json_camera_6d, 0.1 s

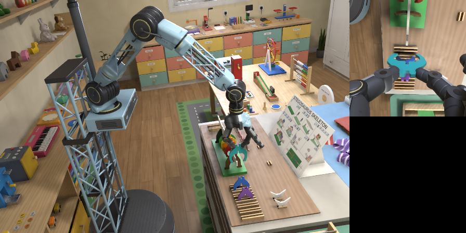R 299 131 1362, 14 86 49, 99 -16 0, 24, tips 0 -25 175, 30 95 176, 0 22 178, -30 102 174. Camera 1071, -12 -87 -48
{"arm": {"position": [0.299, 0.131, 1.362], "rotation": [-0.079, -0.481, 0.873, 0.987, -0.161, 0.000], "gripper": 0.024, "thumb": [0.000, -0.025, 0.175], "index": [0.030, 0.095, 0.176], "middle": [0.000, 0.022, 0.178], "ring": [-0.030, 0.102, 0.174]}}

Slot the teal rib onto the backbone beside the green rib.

{"arm": {"position": [0.293, 0.090, 1.404], "rotation": [-0.080, -0.486, 0.870, 0.988, -0.157, 0.003], "gripper": 0.009, "thumb": [0.000, -0.012, 0.170], "index": [0.030, 0.095, 0.176], "middle": [0.000, 0.001, 0.170], "ring": [-0.030, 0.108, 0.170]}}
